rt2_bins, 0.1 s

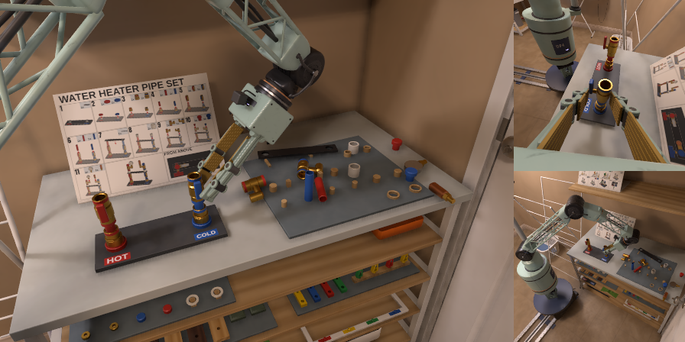R 721 -95 131, -54 46 -70, 66 75 -1, 53. Base. Camera 137 -496 623, 75 35 -55, 40 -92 -4

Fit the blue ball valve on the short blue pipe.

0 128 128 127 128 127 128 161 128 128 128
